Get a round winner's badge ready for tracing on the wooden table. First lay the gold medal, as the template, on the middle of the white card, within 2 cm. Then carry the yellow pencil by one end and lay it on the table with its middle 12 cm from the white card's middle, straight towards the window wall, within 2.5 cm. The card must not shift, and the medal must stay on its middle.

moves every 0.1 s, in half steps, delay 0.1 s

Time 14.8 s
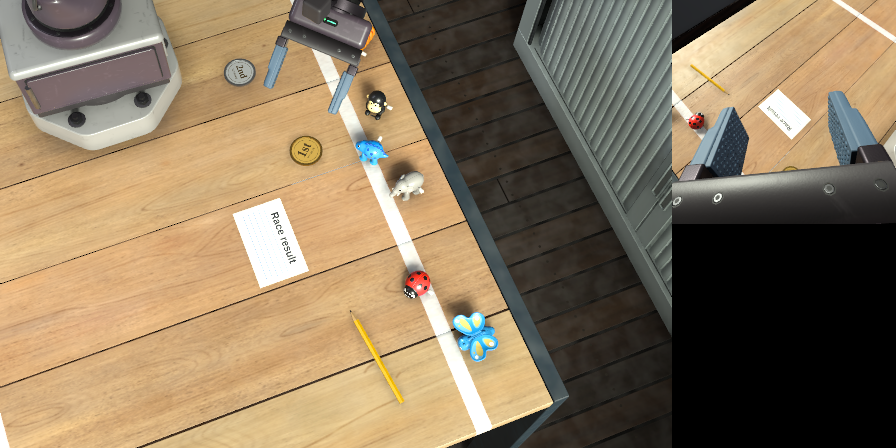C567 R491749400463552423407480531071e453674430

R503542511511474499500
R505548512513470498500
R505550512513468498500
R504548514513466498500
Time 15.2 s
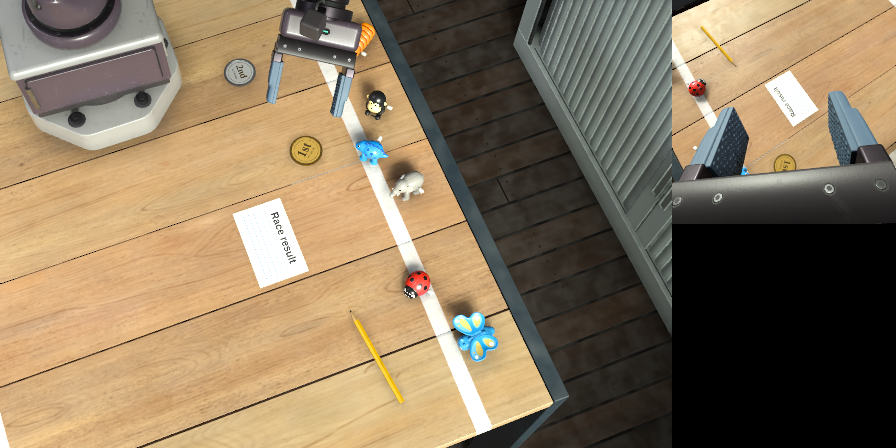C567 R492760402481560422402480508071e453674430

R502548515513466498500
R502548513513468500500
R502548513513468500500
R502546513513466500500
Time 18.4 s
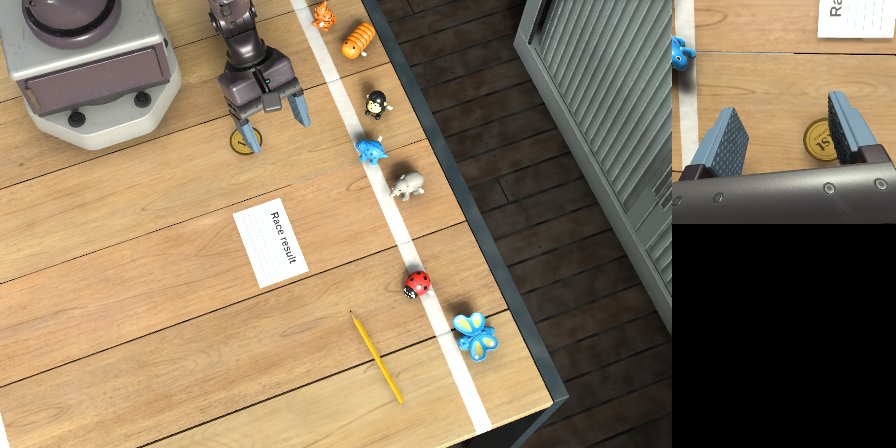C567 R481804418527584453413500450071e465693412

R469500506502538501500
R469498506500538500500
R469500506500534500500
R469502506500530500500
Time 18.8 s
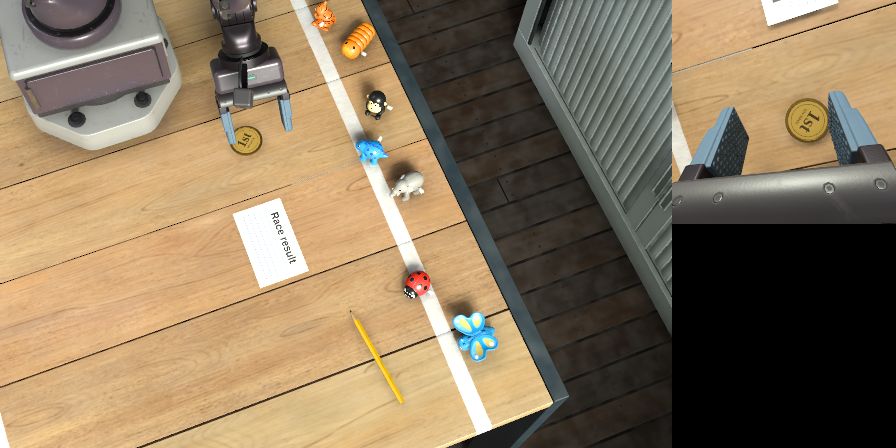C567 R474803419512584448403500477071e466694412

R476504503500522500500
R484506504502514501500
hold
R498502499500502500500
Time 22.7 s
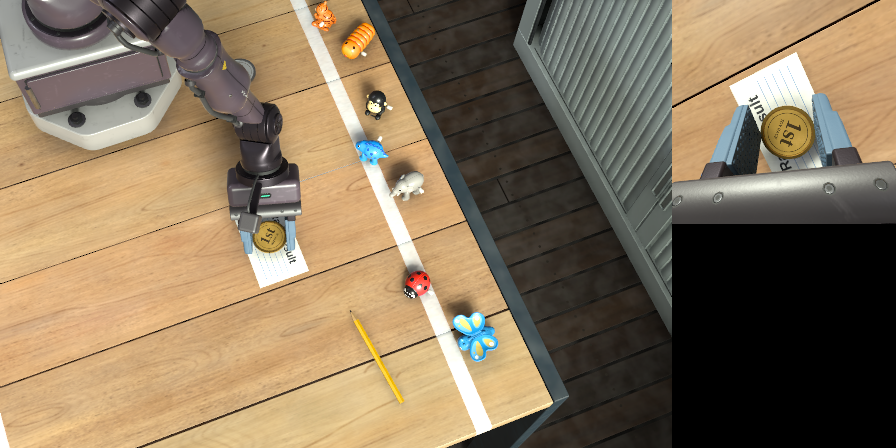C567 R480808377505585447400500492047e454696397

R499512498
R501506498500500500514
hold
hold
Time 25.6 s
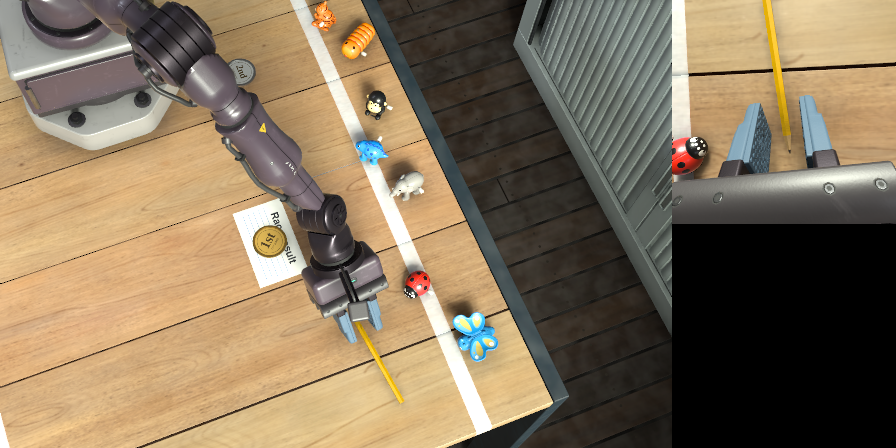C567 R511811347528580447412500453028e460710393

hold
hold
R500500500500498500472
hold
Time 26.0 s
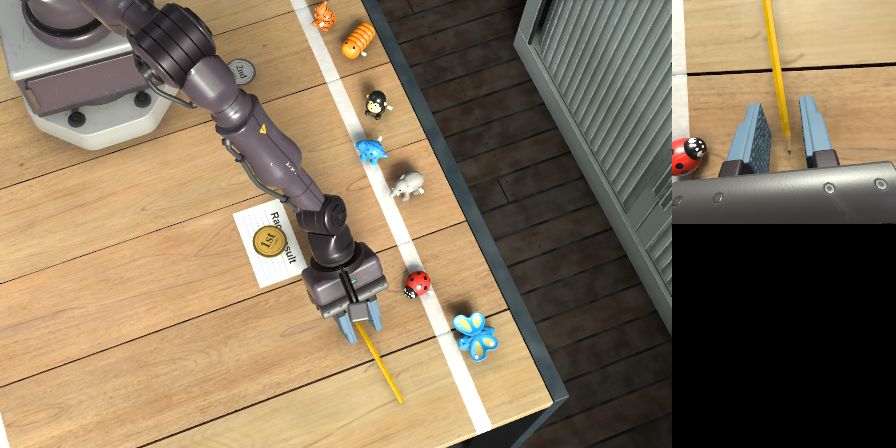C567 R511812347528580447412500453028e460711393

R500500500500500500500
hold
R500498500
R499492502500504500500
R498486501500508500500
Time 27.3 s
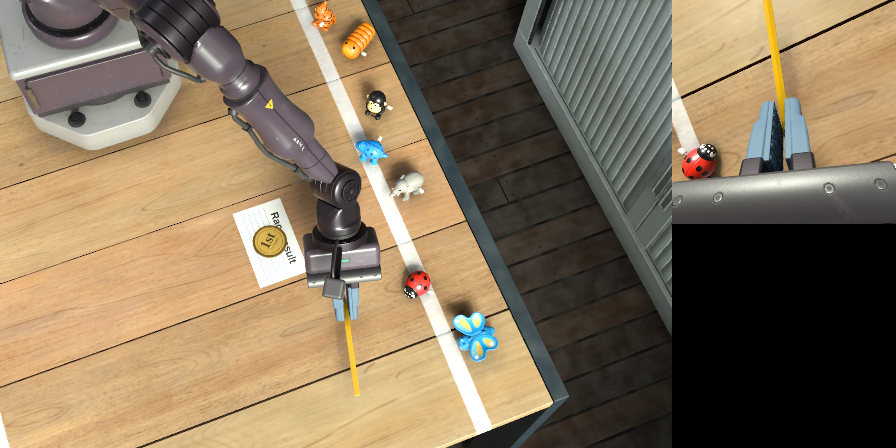C567 R506805351508580441401500488007e461705398

R475496520500538500500
R475500522500538500500
R475504522500536500500
R475508522500536500500
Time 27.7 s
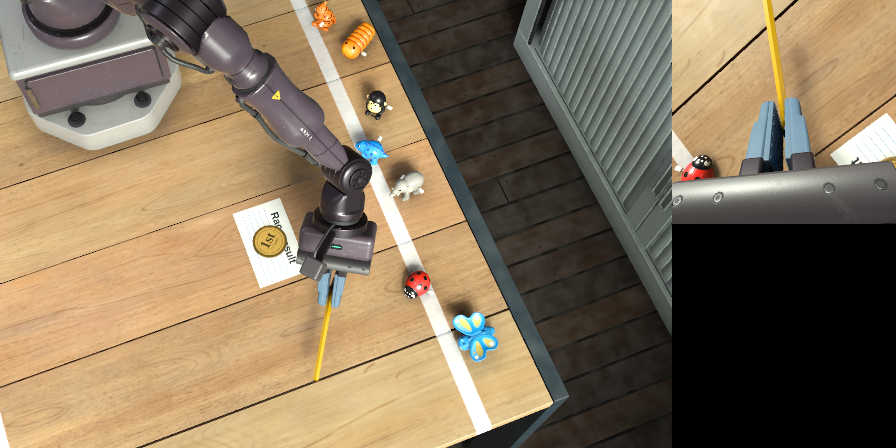C567 R500804356487580441402500521007e463705399

R478512519500530500500
R483516514500524500500
R487518509500516500500
R493516504500508500500
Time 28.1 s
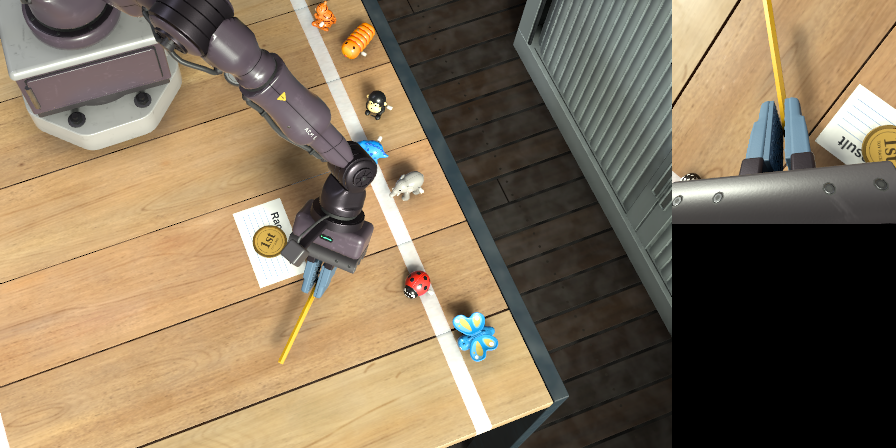C567 R495806360474580446410500543007e464707400

hold
R500502500
hold
hold
R500510500
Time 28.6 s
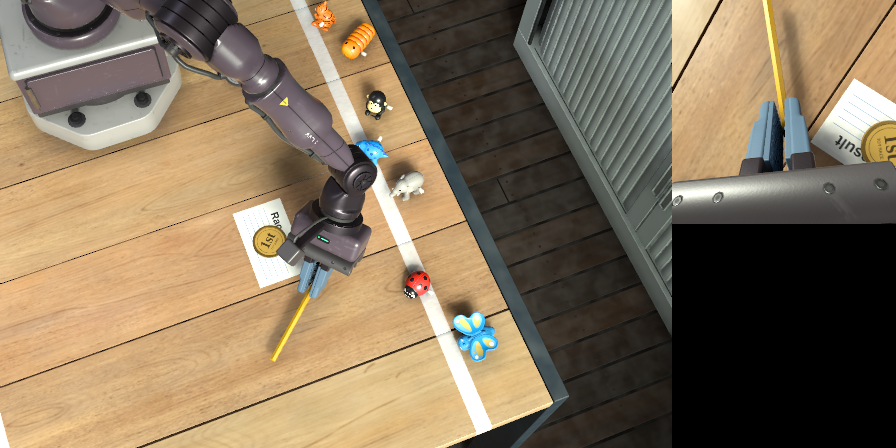C567 R494808361472580447411500546007e465708400

R501518498502502501500
R502516499
R502508501500500500515
hold
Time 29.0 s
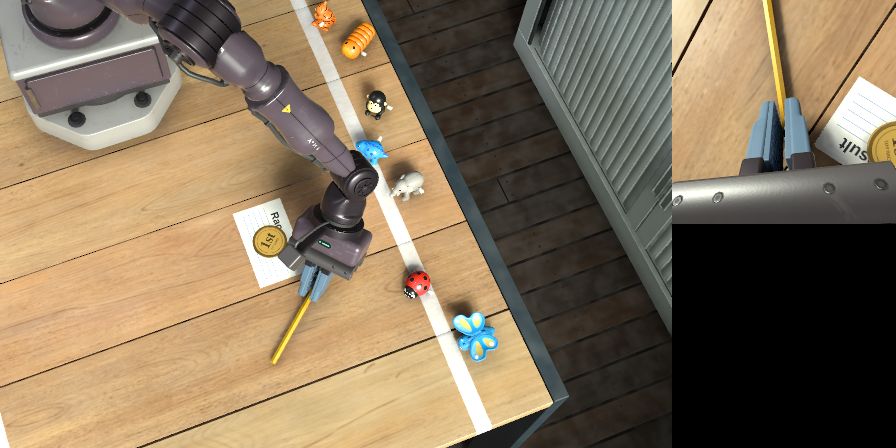C567 R494811361472580448412499547007e466711399

hold
hold
R500498500
R500490500
R501476502500500500518
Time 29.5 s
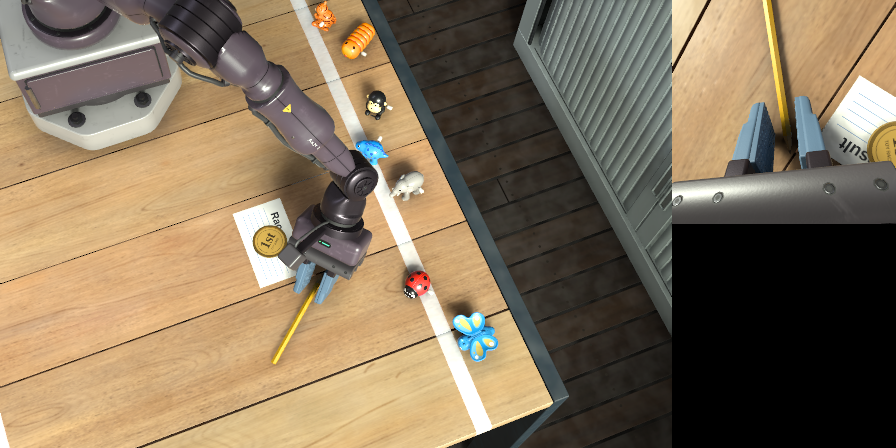C567 R494811361472580447412500547022e466711399

R505454510
R508434515500500500540
R510424522500500500540e478448512
R514424525500500500533
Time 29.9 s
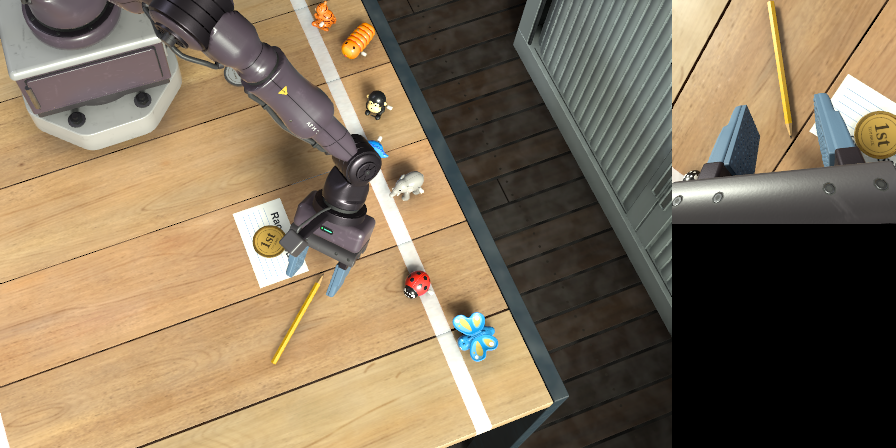C567 R495802363472580447411500546061e464704401

R511440520
R509462513
R503482505
hold
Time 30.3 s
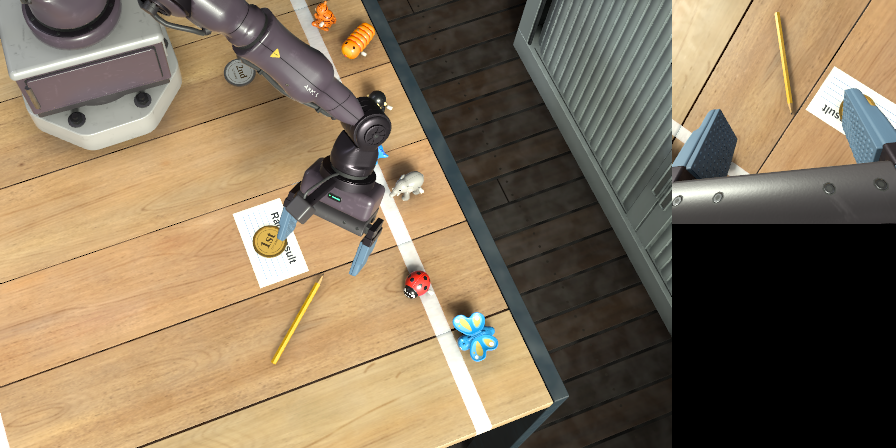C567 R498788367472580447411500546094e460695404

hold
hold
hold
hold
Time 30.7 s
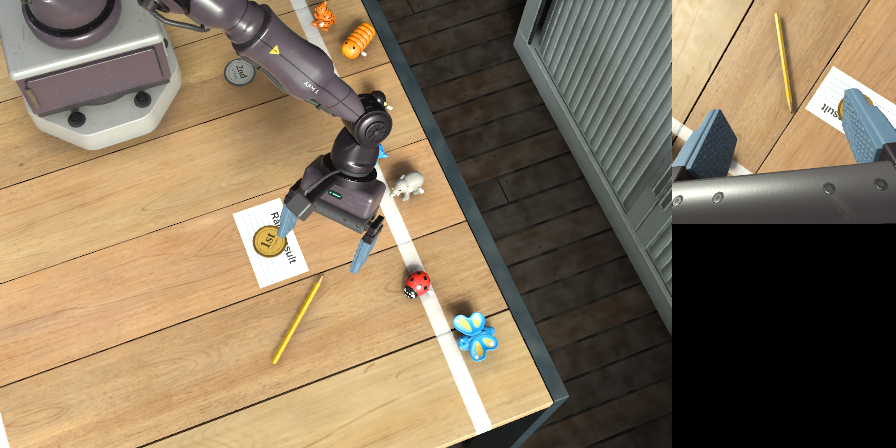C567 R498788367472580447411500546094e460695404

hold
hold
hold
hold
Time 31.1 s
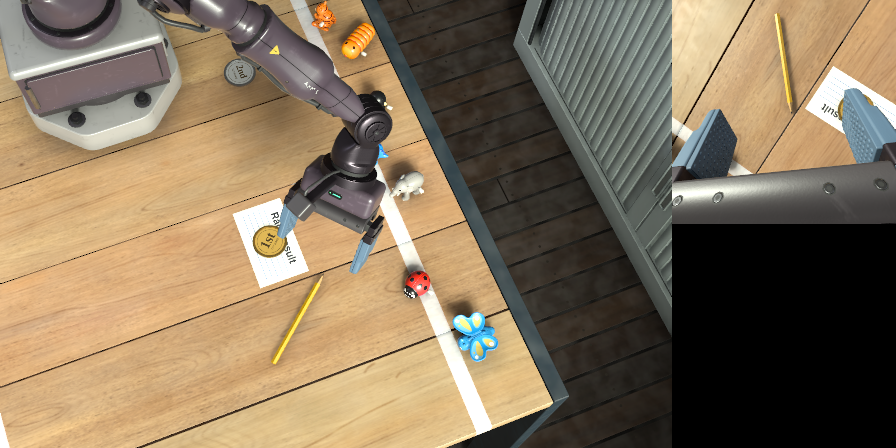C567 R498788367472580447411500546094e460695404

hold
hold
hold
hold
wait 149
done
